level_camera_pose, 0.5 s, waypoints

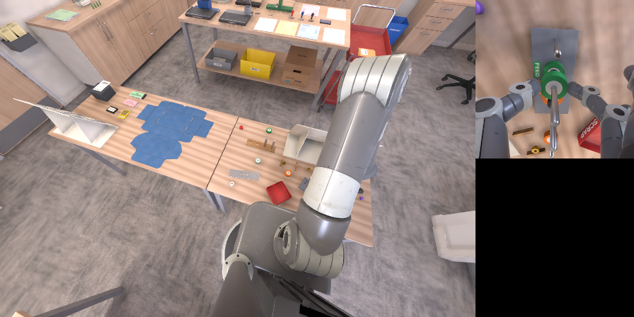R 468 835 264, -2 100 -2, -63 -2 -78, 35, tips 0 -31 176, 30 99 174, 0 27 178, -30 109 170. Base. Camera 1722, 0 88 48, 100 0 0
R617709316498600498437498422035t500500500i500500500m500500500r500500500 B500500500

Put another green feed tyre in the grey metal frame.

R617712316499600499437498422040t500497500m500503500r500501500
